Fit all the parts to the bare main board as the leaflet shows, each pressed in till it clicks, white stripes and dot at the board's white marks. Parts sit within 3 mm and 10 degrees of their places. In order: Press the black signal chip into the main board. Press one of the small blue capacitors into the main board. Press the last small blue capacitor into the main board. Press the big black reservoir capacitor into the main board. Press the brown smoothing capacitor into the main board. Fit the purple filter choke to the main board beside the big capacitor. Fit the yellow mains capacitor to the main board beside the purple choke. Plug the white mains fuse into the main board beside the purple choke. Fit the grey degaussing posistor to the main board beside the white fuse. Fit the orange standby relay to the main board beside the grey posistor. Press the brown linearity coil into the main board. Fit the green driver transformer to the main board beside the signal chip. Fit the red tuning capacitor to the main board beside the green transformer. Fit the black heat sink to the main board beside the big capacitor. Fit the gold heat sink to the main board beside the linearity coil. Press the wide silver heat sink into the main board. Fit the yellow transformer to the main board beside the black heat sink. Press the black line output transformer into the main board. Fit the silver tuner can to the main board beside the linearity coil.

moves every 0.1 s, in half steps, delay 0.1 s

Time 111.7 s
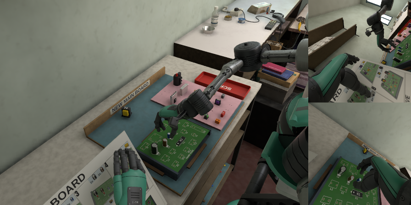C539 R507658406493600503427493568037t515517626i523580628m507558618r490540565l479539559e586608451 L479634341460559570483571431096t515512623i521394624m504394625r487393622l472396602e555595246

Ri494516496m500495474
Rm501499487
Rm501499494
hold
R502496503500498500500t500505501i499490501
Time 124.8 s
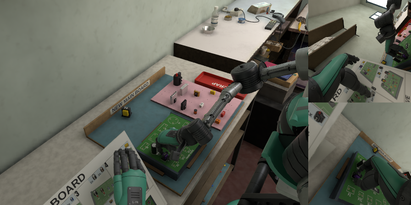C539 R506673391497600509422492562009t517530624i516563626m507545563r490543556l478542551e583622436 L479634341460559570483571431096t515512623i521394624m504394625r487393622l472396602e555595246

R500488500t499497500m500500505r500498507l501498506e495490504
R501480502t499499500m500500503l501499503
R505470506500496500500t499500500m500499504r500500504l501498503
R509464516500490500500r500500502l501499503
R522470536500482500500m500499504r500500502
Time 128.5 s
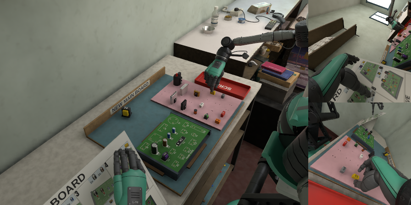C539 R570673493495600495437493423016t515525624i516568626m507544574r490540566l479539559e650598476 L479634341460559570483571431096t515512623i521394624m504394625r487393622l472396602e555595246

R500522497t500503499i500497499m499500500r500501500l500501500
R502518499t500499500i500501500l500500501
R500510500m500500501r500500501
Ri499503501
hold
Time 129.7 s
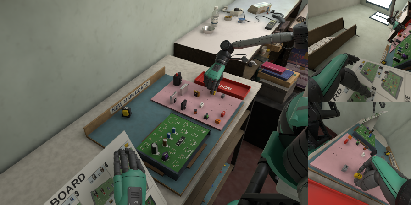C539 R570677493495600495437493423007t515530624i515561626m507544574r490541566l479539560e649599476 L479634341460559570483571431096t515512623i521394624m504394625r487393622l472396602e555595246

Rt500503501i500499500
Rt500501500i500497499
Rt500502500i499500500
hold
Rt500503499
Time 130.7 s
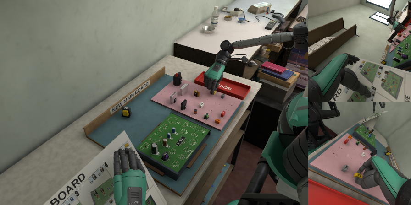C539 R570677493495600495437493423002t515535624i515560626m507544574r490541566l479539560e649599476 L479634341460559570483571431096t515512623i521394624m504394625r487393622l472396602e555595246

hold
R500490500t501503499i501496499
R499478498500502500500t501509497i501490497m500500498r500500498l500501498
R497464492500508500500t502516495i503484494m500500497r500500497l501500497
R493456483500516500500t502518494i503483493m500500497l501501497
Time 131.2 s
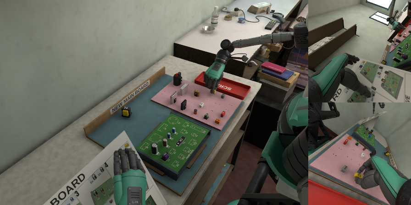C539 R570675493495600495437493423001t515535624i516559625m507544574r490541566l478539559e650599476 L479634341460559570483571431096t515512623i521394624m504394625r487393622l472396602e555595246

R479454465500524500500m500500497r500500497l501501497
R468458447500530500500m500500497r500500497
R457470428500534500500m500500497l500500498
R451480417501538502500m500500497r500500497l500500498
R448490409501540502500e507488500
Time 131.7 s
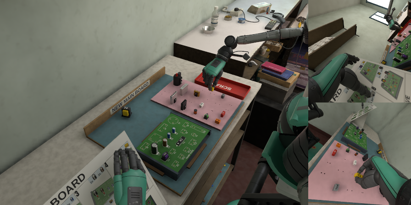C539 R564665482495600496421494438000t515536624i516558625m507544569r490541561l479540555e658594475 L479634341460559570483571431096t515512623i521394624m504394625r487393622l472396602e555595246

R448494409500542503500m500500497r500500497l500501498e497490502
R448498409500540503500e482496506
R448498409498538501500e469502508
R447498408500538500500m500500497r500501498l500501498e456520508
R445498409500540500500e446536505
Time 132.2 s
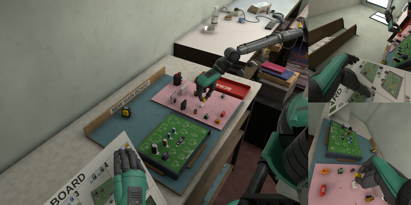C539 R550664460493600499405493469000t515536624i516558625m507544566r490541558l479541553e655593476 L479634341460559570483571431096t515512623i521394624m504394625r487393622l472396602e555595246

R446500410501542502500e432542503
R445500412501542502500m500501499r499501499e417544499
R445500412501542502500e404550491
R444498410501542502500e393554480
R445500409501542502500e383552467
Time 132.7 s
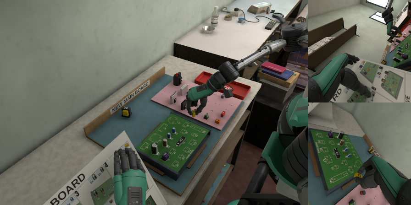C539 R536664436493600502400493504000t515536624i516558625m507545563r490542556l478542551e636603476 L479634341460559570483571431096t515512623i521394624m504394625r487393622l472396602e555595246

R445500409500542500500e377550454
R446502410502542499500e376548440
R447502412502542499500e378542426
R449504418502540499500e391534419
R454508424502534499500e407526417
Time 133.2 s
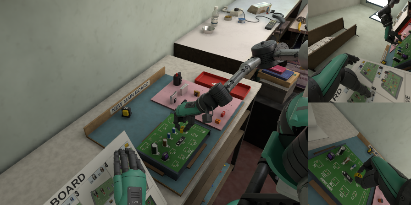C539 R522664413494600505409492540000t515536624i516558625m507545563r490542556l478542551e606616464 L479634341460559570483571431096t515512623i521394624m504394625r487393622l472396602e555595246

R463508436502528499500e425512429
R472510449500524500500e443504440
R482514469500516500500
R492516486
R498512497500502500500
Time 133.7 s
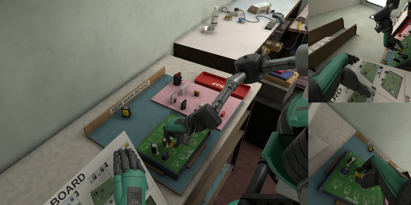C539 R512667398496600507421493561000t515536624i516558625m507545563r490542556l478542551e588619447 L479634341460559570483571431096t515512623i521394624m504394625r487393622l472396602e555595246

hold
hold
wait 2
R501506502499502498500
R501510502499506496500
R498512501499506496500
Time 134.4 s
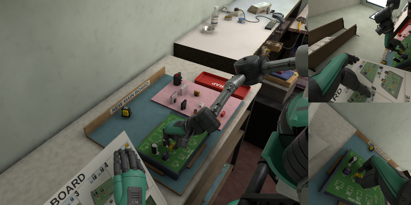C539 R512669398496600507422493562000t515536624i516558625m507545563r490542556l478542551e588620445 L479634341460559570483571431096t515512623i521394624m504394625r487393622l472396602e555595246

R498510501498506497500
R500508500499504498500
R500506500
R500504500
R501504502
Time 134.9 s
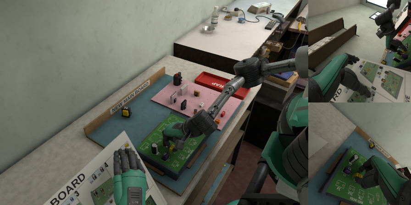C539 R512671398499600506424496565000t515536624i516557625m507545563r490542556l478542551e587621444 L479634341460559570483571431096t515512623i521394624m504394625r487393622l472396602e555595246

R500504503
hold
hold
R500502500
hold
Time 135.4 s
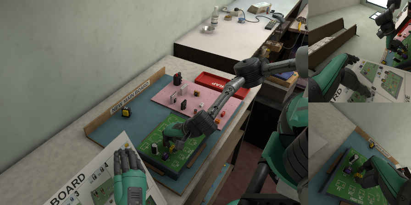C539 R512672398499600506424496565000t515536624i516557625m507545563r490542556l478542551e587622444 L479634341460559570483571431096t515512623i521394624m504394625r487393622l472396602e555595246

hold
R500508500t503524490i504477490r500501500
R500512500t504526489i505476489
R501518502t503526488
R501520502i504475488
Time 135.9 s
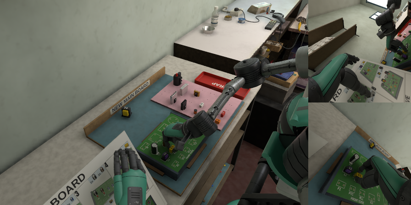C539 R512672398499600506424495565000t515537624i517557625m507545563r490543556l478542551e587622443 L479634341460559570483571431096t515512623i521394624m504394625r487393622l472396602e555595246

R501524502
R501524504
hold
hold
R500520503
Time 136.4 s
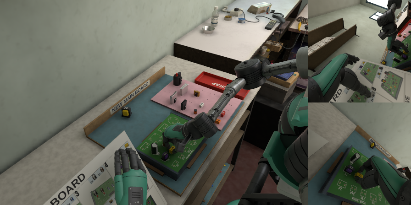C539 R512674398498600506424495565000t514537623i516557625m507545563r490543556l478542551e588623443 L480634341460559570483571431096t515512623i521394624m504394625r487393622l472396602e555595246

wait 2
R500512503
R500506503
R500502503
R501498502
R501498502
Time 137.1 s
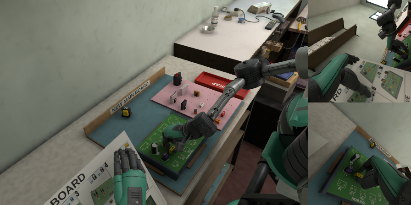C539 R512674398499600506424495565000t514537623i516557625m507545563r490543556l478542551e588623443 L479634341460559570483571431096t515512623i521394624m504394625r487393622l472396602e555595246

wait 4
Rt501513495i502487495
R500502500t499500500i500499500
Rt500499500i500501500
Rt500499500i500502500
Rt500499500i500502500
Rt500498500i500502500
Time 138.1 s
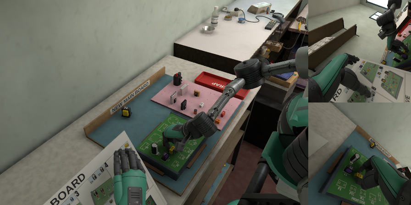C539 R512674398499600506424495565003t514534624i516560625m507545563r490543556l478542551e588623443 L479634341460559570483571431096t515512623i521394624m504394625r487393622l472396602e555595246

R502498499t500494500i499505500m500498503r500499502l500499503
R502496499i499504500m500499504r500498506
R502490499m499499508r500499505l501498506
R500484500m499501505r500499503l500499504e496488505
R500476500t501500501i500501500m500500503r500500502l500500503
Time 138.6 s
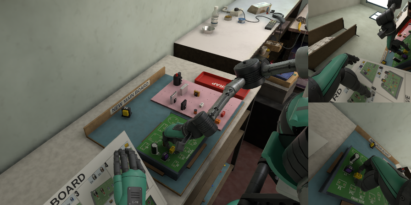C539 R513672398499600506424495565010t514529624i515565625m506543569r490541561l478540555e588623443 L479634341460559570483571431096t515512623i521394624m504394625r487393622l472396602e555595246

R500474500m500500502r500500502l500500502
R500482500m500500502r500500502
Rm500500502r500500502
Rm500500502r500500502l501500501
Rm500500502r500500502
R500498500t500497500i500502500m500500502
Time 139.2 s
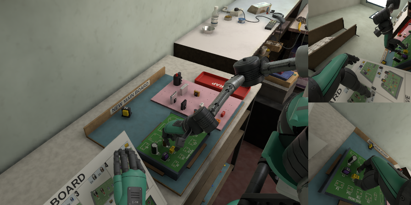C539 R512668398499600506424495565011t515529625i515566625m506544572r490541565l479540559e587620444 L479634341460559570483571431096t515512623i521394624m504394625r487393622l472396602e555595246

R501490502t500496500i500504500r500499501l500499501
R504480505t500496500
R511476522
R522478541
R535484564498498501500
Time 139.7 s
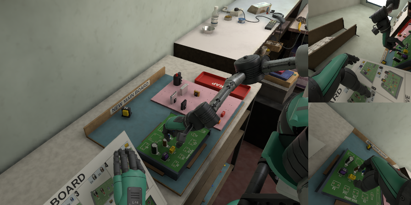C539 R514665401499600506424495565017t515525625i516569625m506544574r490540566l478539560e588619446 L479634341460559570483571431096t515512623i521394624m504394625r487393622l472396602e555595246

R543490578e560486568
R549496590e572482571
R552496594e583482568
R551498596498500501500e594480563
R552500598498498501500e599478556
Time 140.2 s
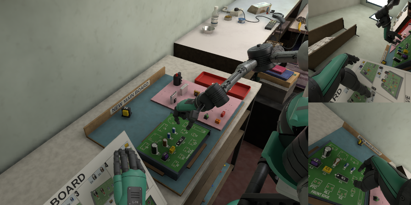C539 R526662422498600505424495565017t515524625i515569625m506544574r490540566l478539560e604616462 L479634341460559570483571431096t515512623i521394624m504394625r487393622l472396602e555595246

R552500598e601474550
R554502597e601472540
R552500598498500501500e603466531
R552502598e601466522
R550506592500498503500e594466513
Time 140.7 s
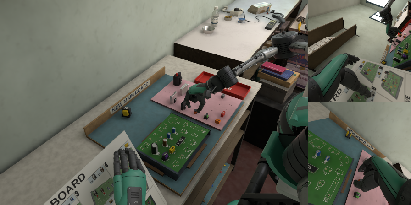C539 R540663447497600504423495564017t515524625i515569625m506544574r490540566l478539560e630609474 L479634341460559570483571431096t515512623i521394624m504394625r487393622l472396602e555595246

R547512587
R543520575
R535526564
R526532545
R515534531
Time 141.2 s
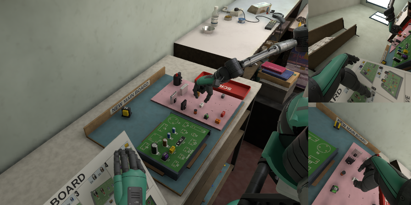C539 R550667467496600504423495563017t515524625i515569625m506544574r490540566l478539560e650602476 L479634341460559570483571431096t515512623i521394624m504394625r487393622l472396602e555595246

R508530514
R502522506
R502512499498500501500
hold
hold
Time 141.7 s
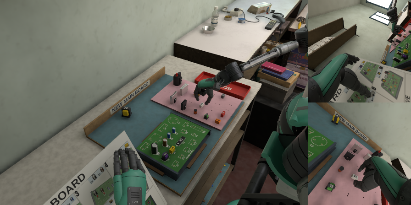C539 R552673470496600503423495563017t515524625i515569625m506544574r490540566l478539560e653603475 L479634341460559570483571431096t515512623i521394624m504394625r487393622l472396602e555595246

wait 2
R500510500502502499500t500503500i500499500
R500522497504502499500t500508498i500494499m500500499r500500499l500500499
R500524497t500502500i499499500m500500501r500501500l501500500
R502520499t500505499i500497499m499500500
R500510500t500497501i500501501m500500501r500500501
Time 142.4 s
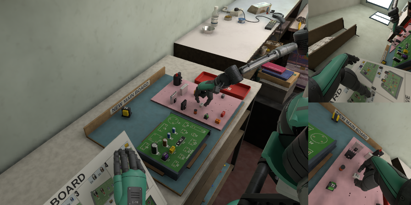C539 R552676469496600505423494564010t515530624i515566625m507544574r490540565l478539559e652605475 L479634341460559570483571431096t515512623i521394624m504394625r487393622l472396602e555595246

R500504500
hold
hold
Rt500504500i500496500
Rt500506500i500494500
Rt500506500i500493500
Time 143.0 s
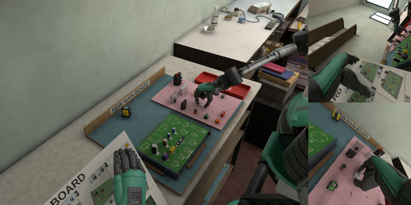C539 R552678469496600505423494564014t515527625i515567626m507543574r490540566l479539560e651605474 L479634341460559570483571431096t515512623i521394624m504394625r487393622l472396602e555595246

Rt500503500
Rt501506498i501493498m500500499r500500499l500500499
Rt500502500i500498500m499500500r500500499l500501500
Rt500505498i501494498m500500499
Rt501510497i502489496m500500497r500500498l500501498
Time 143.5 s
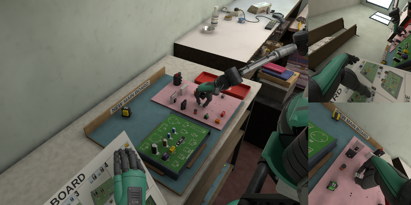C539 R552678469496600505423494564002t515534624i516559625m506544574r490540566l479539559e651605474 L479634341460559570483571431096t515512623i521394624m504394625r487393622l472396602e555595246

Rt501514495i502485494r500500497
Rt501512496i502488496m500500497
Rt501512496m500500497r500500497l501500498
R500498500t501514495i502486495m500500497r500500497l501500498
R500490500t502516495i503484494m500500497l501500498
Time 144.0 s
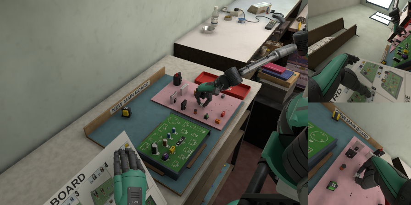C539 R552678469496600505423494564000t515535624i516557625m506544570r490540563l479540557e651605474 L479634341460559570483571431096t515512623i521394624m504394625r487393622l472396602e555595246

R499480498t502517494i503483493m500500497r500500497l500500498
R498466494m500500497l500500498
R494458485m500500497r500501497l500500498
R485456466e482492506
R476460443m500500497l500501498
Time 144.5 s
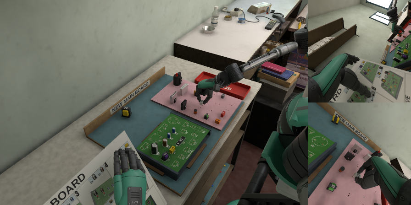C539 R552672468496600505423494564000t515536624i516557625m507544566r490540559l479540554e652604475 L479634341460559570483571431096t515512623i521394624m504394625r487393622l472396602e555595246

R466470423
R461480410m500501498r499501499
R455490399
R454496394l500501499e404536484
R454498394r500501499e399534475
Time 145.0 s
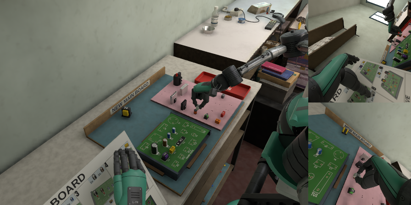C539 R543665448496600505423494564000t515537623i516555624m507545563r490541557l478541552e637609475 L479634341460559570483571431096t515512623i521394624m504394625r487393622l472396602e555595246

R454498394501498502500e399534465
R455500392e400536455
R453502393e401532446
R454500394e403528440
R454500394e410524432
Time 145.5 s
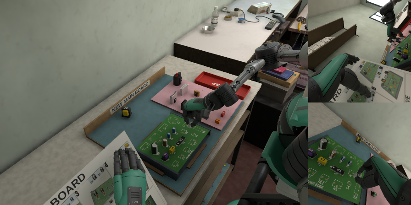C539 R531665421495600505423493563000t515537623i516555624m507545563r490542556l478542551e611618465 L479634341460559570483571431096t515512623i521394624m504394625r487393622l472396602e555595246

R457500398501498502500e417520427
R458500402e426514423
R462504411e437510428
R467504422
R474506437
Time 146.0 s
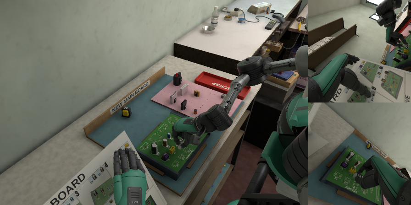C539 R519666395495600506422492562000t515537623i516555624m507545563r490542556l478542551e590623446 L479634341460559570483571431096t515512623i521394624m504394625r487393622l472396602e555595246

R479508451
R487514472
R496518488
hold
R500504500
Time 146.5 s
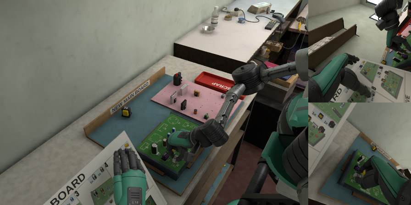C539 R514669384495600506422492562000t515537623i516555624m507545563r490542556l478542551e584624436 L479634341460559570483571431096t515512623i521394624m504394625r487393622l472396602e555595246

hold
hold
hold
R501502502502502499500
R500506503500504497500
R498508501499506498500
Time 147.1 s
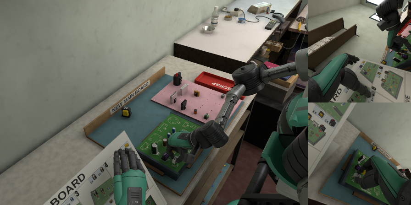C539 R514670385495600507422492563000t515536624i516556625m507545563r490542556l478542551e584625436 L479634341460559570483571431096t515512623i521394624m504394625r487393622l472396602e555595246

R498508501499506498500t504517494i503485494r500501500
R498508501
hold
R500504500
R500504500
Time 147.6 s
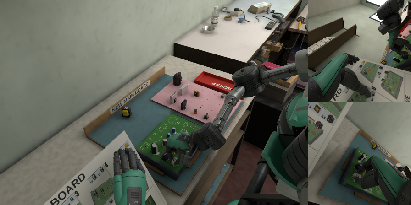C539 R514672385496600506425493565000t516535624i517557625m507545563r490543556l478542551e584626435 L479634341460559570483571431096t515512623i521394624m504394625r487393622l472396602e555595246

hold
hold
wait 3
R502500499
R502496499
R503496500
